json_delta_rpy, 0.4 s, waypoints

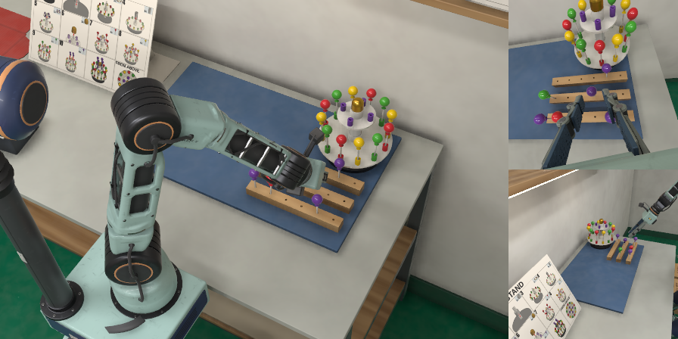R 442 -170 144, 58 12 -81, 19 -98 0, 39. Base. Camera -441 -613 1421, 51 35 -78, 50 -87 -6

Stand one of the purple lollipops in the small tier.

{"arm": {"position": {"x": 26.8, "y": 10.3, "z": -39.1}, "rotation": {"roll": 0.1, "pitch": 0.2, "yaw": 0.1}}}
